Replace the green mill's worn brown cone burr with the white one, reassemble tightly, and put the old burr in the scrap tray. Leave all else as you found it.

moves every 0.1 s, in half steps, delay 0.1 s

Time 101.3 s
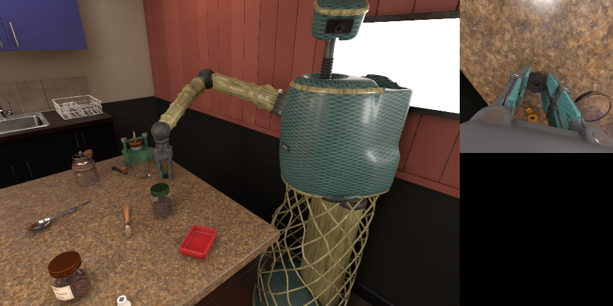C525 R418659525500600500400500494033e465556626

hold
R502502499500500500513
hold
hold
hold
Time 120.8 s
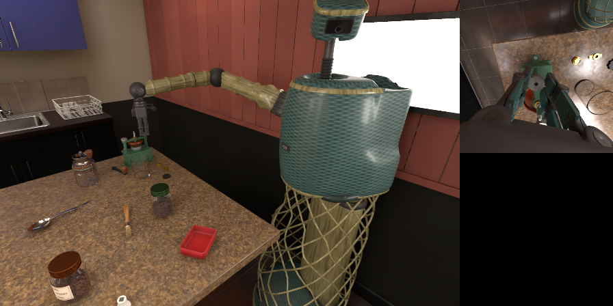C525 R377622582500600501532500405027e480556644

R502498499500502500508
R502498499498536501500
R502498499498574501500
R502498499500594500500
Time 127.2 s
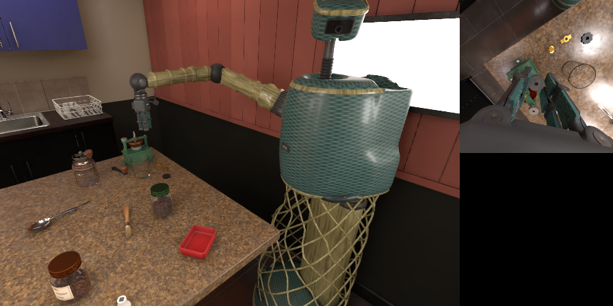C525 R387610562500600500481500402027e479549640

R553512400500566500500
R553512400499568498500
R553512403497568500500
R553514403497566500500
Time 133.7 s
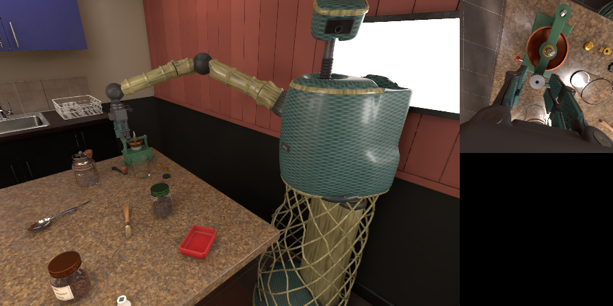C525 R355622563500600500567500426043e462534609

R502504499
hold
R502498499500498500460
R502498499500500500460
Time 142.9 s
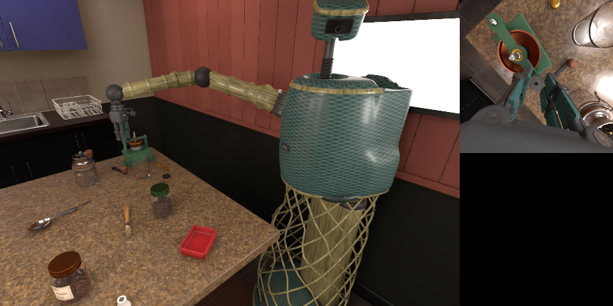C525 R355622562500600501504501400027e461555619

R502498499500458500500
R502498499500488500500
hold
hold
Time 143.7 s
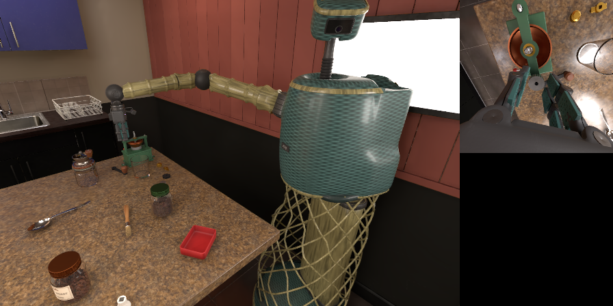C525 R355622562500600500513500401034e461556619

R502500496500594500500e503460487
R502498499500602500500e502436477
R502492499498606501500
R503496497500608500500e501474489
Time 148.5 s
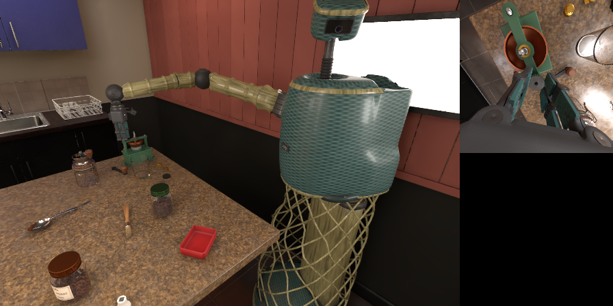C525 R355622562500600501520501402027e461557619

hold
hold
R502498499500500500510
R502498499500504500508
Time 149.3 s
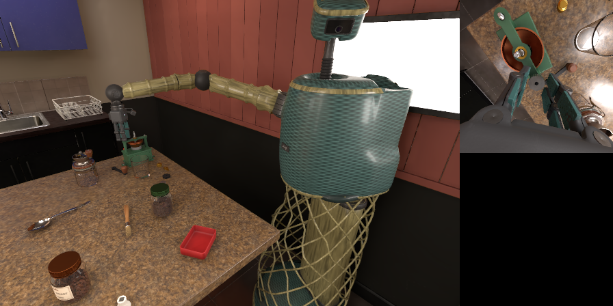C525 R354622562500600500480500402035e461556619

R502498499498602501500e503440482
R502494499500602500500
R502496499500602500500
R500500500500602500500
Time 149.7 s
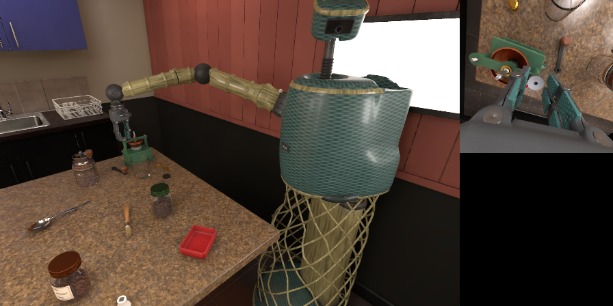C525 R355622562500600500418500443035e461547616

R500500500500602500500
R502498499500604500500
R503498497500606500500
R503498497500608500500
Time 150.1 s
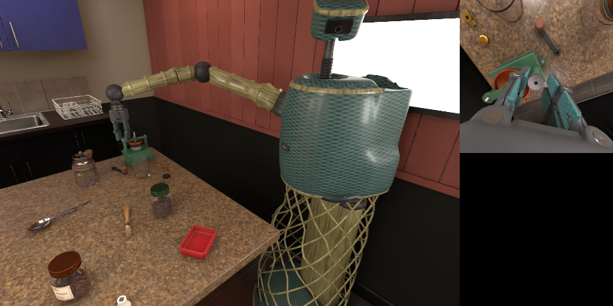C525 R355622562500600500402500518035e462544615

R502498499500608500500
R500498500500606500500
R502498499500606500500
R502498499500608500500e501474486
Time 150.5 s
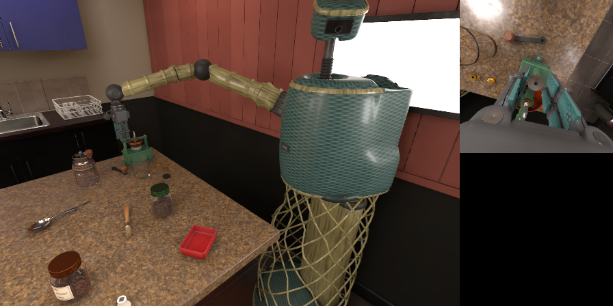C525 R354622563500600500444500583035e462541613

R500498497500606500500
R500498497500606500500
R502498499500606500500
R502498499500608500500
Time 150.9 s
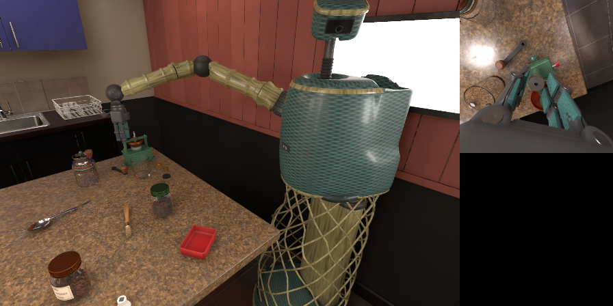C525 R354622562500600500520500598035e462536610

R502498499500608500500
R502498499500606500500
R502498499500604500465
R502498499500576500500
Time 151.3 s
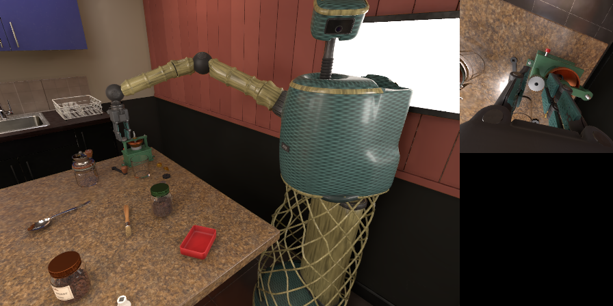C525 R355622563500600500584500555035e462532607

R500498497500536500500
R499498498500484500500
R499498498500438500500
R500498500501408502500
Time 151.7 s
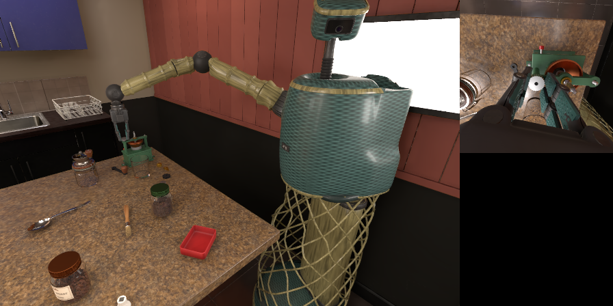C525 R355622562500600500581500558027e462532607

R500498500501396502500
R500498500500392500500
R502498499500390500500
R500498497501390502500
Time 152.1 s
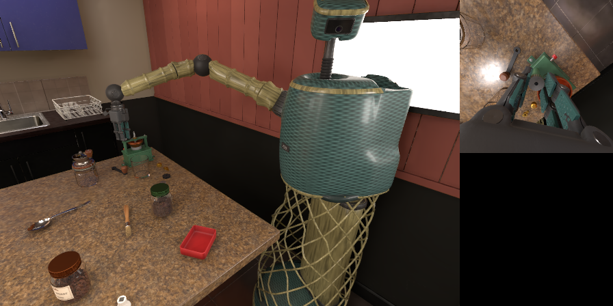C525 R355622562500600500516500599027e462537611

R502498499501392502500
R502498499501392502500
R502498499501392502500
R502498499501394502500
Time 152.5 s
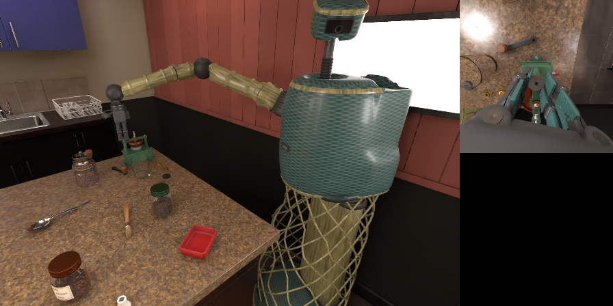C525 R355622562500600500440500580027e462541613

R500498500501394502500
R500498500501394502500
R500498500501392502500
R500498500500392500500
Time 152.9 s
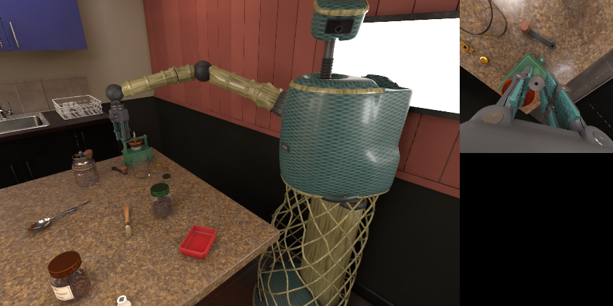C525 R355622562501600500401500513027e461545615

R500498500498396501500
R502498499500398503500
R502498499501398502500
R500496497500398500500
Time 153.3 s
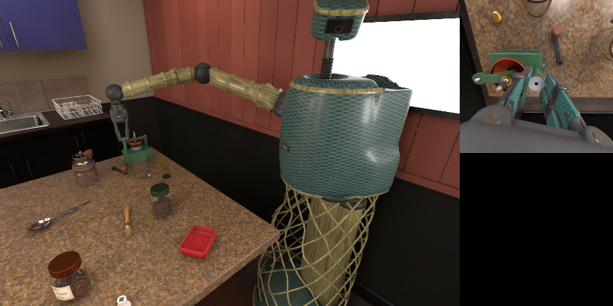C525 R355622562500600501420501440027e461547616

R502494499498398501500
R502494499498398501500
R502496499500398500500e499530511
R500496497503398500500e496544511
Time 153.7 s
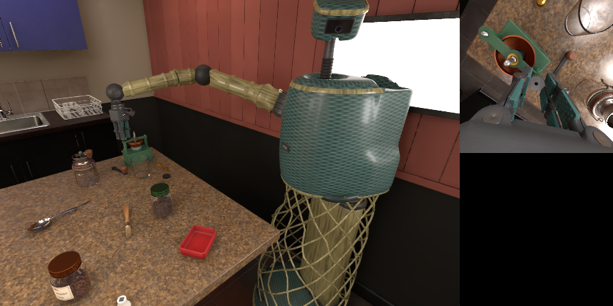C525 R355621562500600500483500401027e461551618

R502498499500414500500
R502498499500454500500
R502496499500486500500
hold
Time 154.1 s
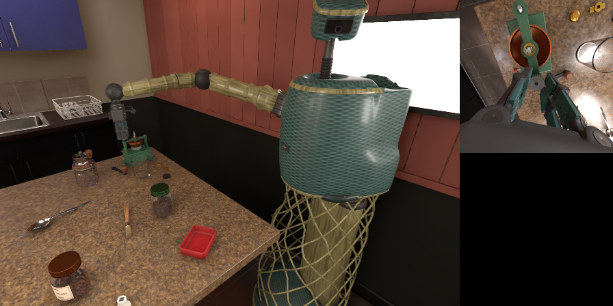C525 R355621562500600500523500403027e461555619

hold
R502476499
R502450496500502500500
R509434480500514500500
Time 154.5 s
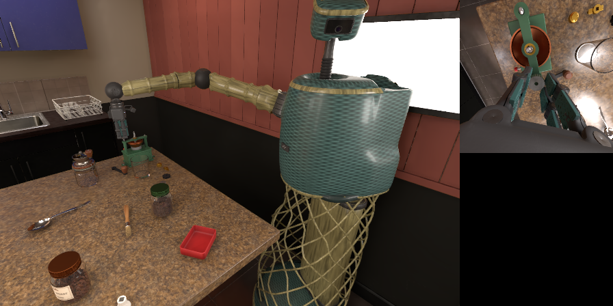C525 R354616562500600500523500403027e461553619

R517440458500528500500
R526468427501534502500
R533498404500536500500
R535516394502536499500
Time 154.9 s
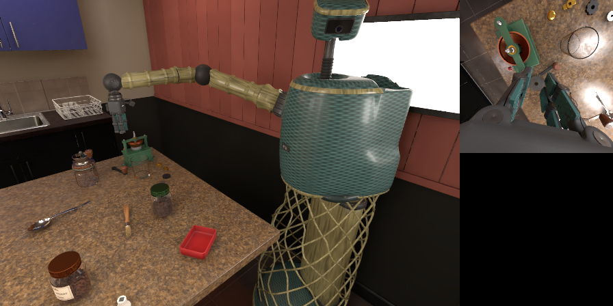C525 R360609548499600500499500400027e460548615

R535516394499534498500
R539514393499534498500
R541514395500536500500e482498463
R538514394498536501500
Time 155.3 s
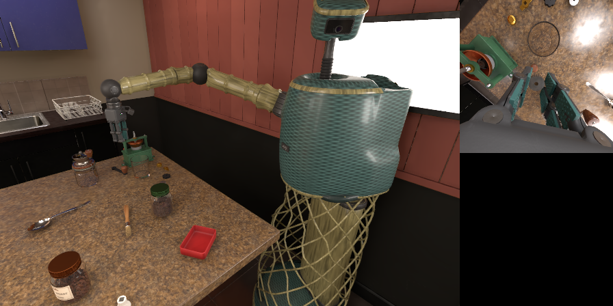C525 R368613526500600501473501404027e457547607

R538516394497534500500
R538518394499534498500
R536522396500536500500
R534538403500536500500
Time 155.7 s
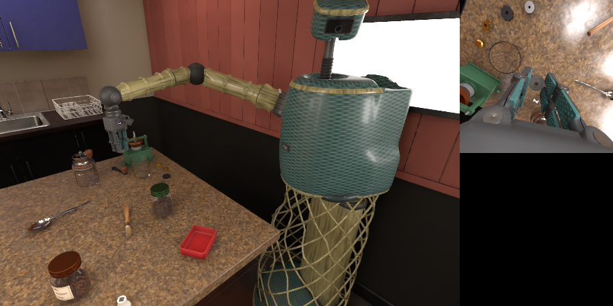C525 R376617503500600500449500414027e452545595

R530556416500534500500
R521582444498534501500
R512600467498534501500
R506608488497536500500
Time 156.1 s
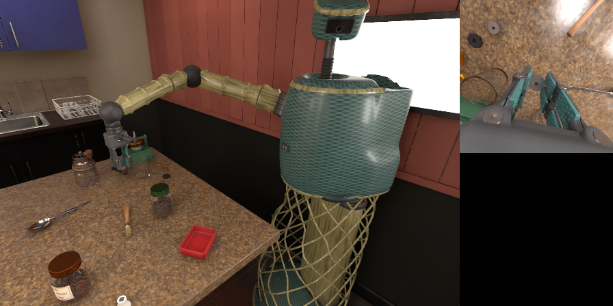C525 R381634490500600501429500430027e449550586

R500604497500536500500
R500588500500534500500
R500568500498532501500
R501552502498520501500
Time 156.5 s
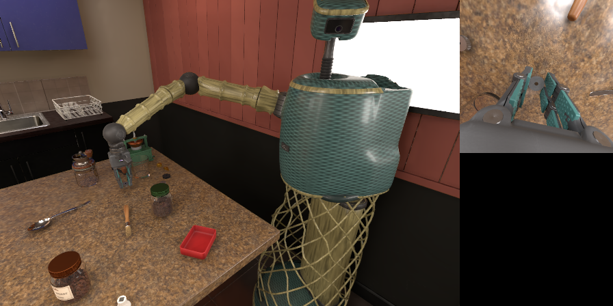C525 R381653489500600500413500451027e446557584

R501538502
R501522502
hold
hold
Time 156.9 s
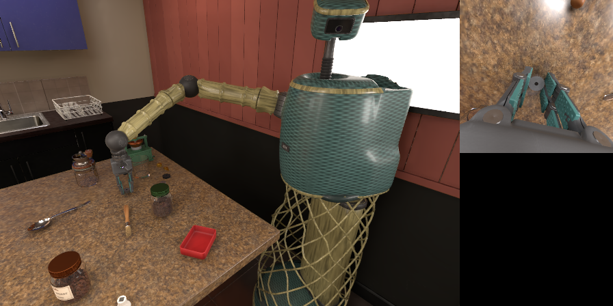C525 R381658490500600500412500453027e446560583

R502502499500500500513
hold
hold
hold
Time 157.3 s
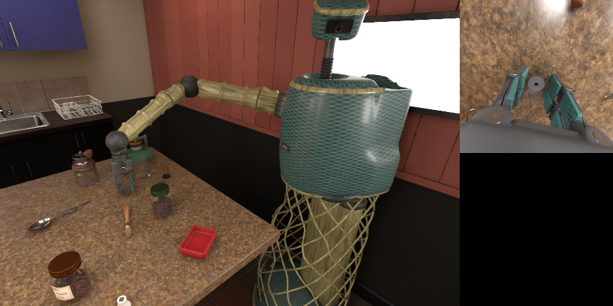C525 R381659490500600500412500453040e446560583

R502494499
R502476499
R500454500500504500505
R500426500500516500500
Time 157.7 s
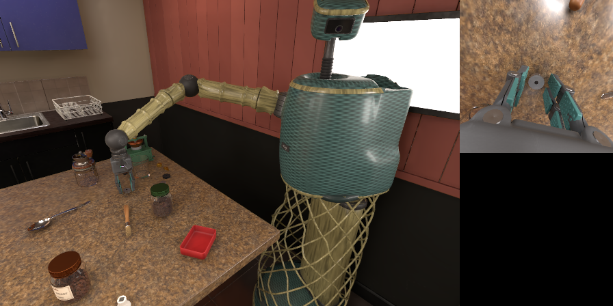C525 R381654490500600500411500454043e446557584

R502404499502530499500
R502390499502538499500
R501390504500540500500
R498394523500540500500
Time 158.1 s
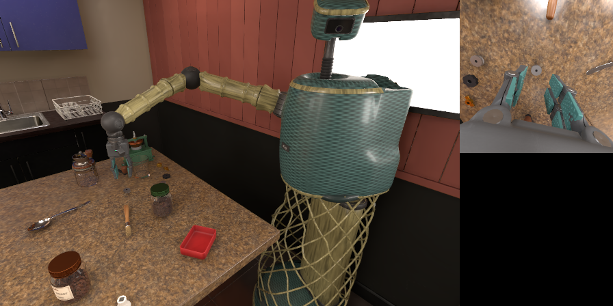C525 R381632490500600500402500478045e449546586

R492404548500538500500
R487428573500538500500
R483452594502538499500
R482472605502540499500
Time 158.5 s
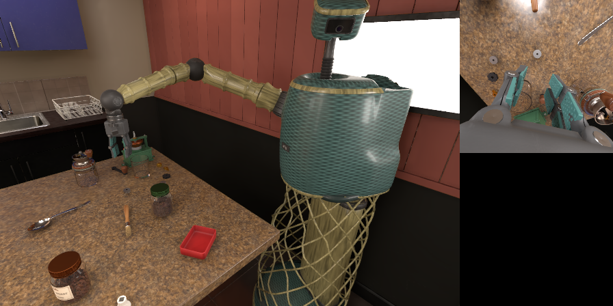C525 R378616505500600500400500507045e455539596

R480482609500540500500
R482488610500538500500
R482488610500538500500
R482488610502538499500e528510560
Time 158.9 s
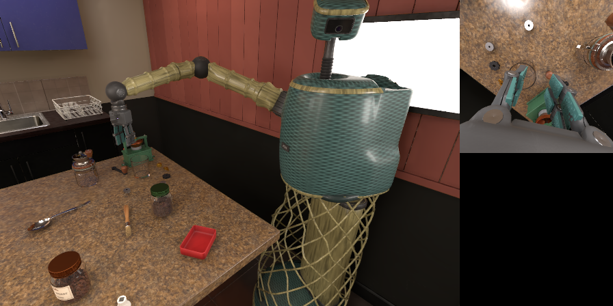C525 R374613529500600500407500536045e461538611

R482484608502538499500
R482486608500538500500
R482488608500540500500
R482486610502540499500
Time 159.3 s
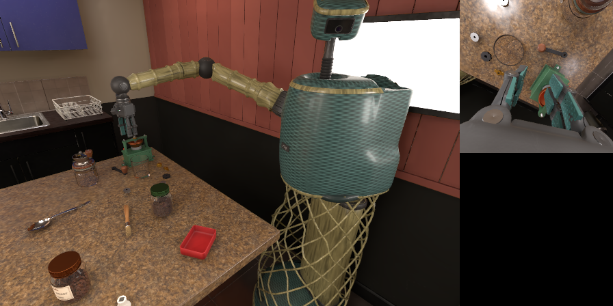C525 R369610552500600499421501562045e467540622

R482490605503536500500
R486520584501522502500
R491550559
R496564529
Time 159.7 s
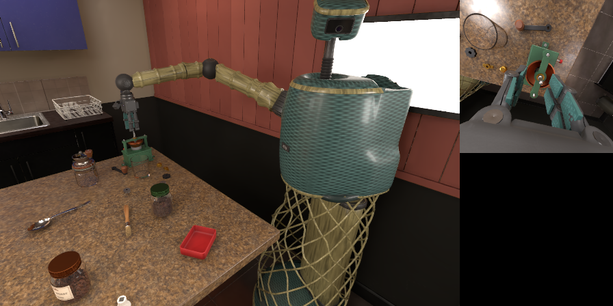C525 R366614571500600499433500574045e471544629

R498562507
R500552497
R502538496
R503520497
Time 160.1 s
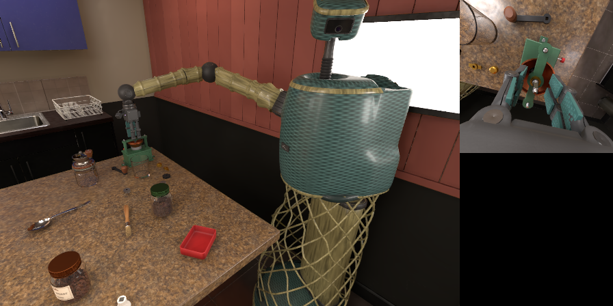C525 R365626572500600500433500574045e470548630

hold
hold
R500498497500500500460
R500498497500500500460
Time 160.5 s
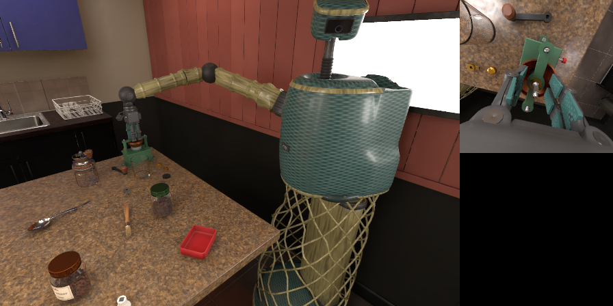C525 R365626572500600500433500574045e470548630

R502498499500500500460
R502498499500500500470
hold
hold
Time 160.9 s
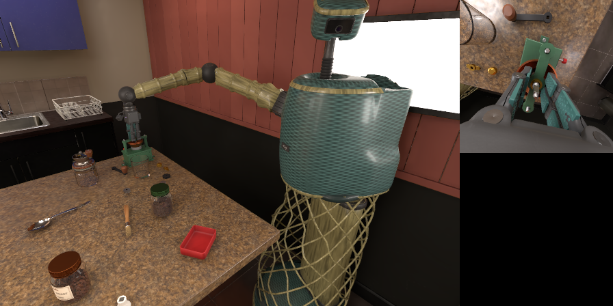C525 R365626572500600500433500574029e470548630

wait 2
R502476499
R502452499
R500424497
R501414489503506500500
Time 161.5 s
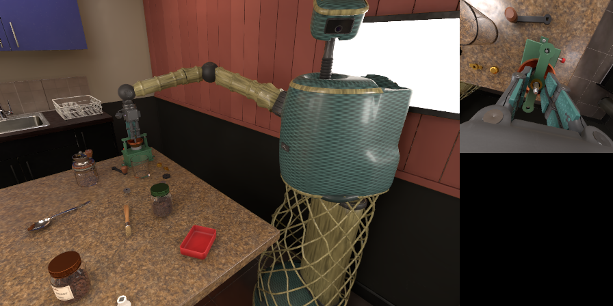C525 R365620572500600499433500574029e471545630

R498428460502538499500e497438461
R495454427500574500500e485428437
R492468408500590500500
R494476401500592500500
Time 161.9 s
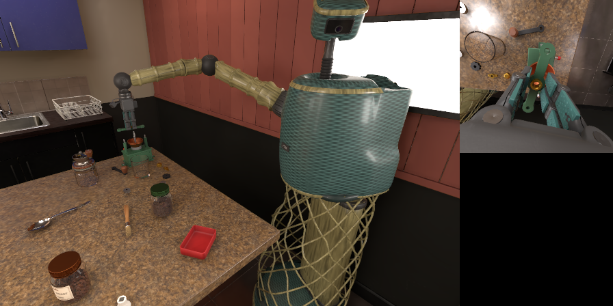C525 R364607562500600500464500593029e468532619

R493478403500594500500
R493480403500596500500
R493482400500598500500
R493482397500598500500
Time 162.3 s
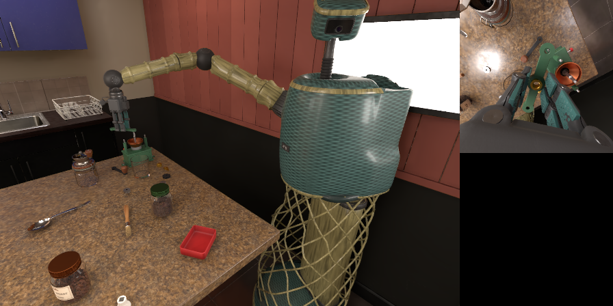C525 R363603541500600500533500594029e463525602

R495484414500582500500
R497492456500546500500
R497504474498518501500
R495520450
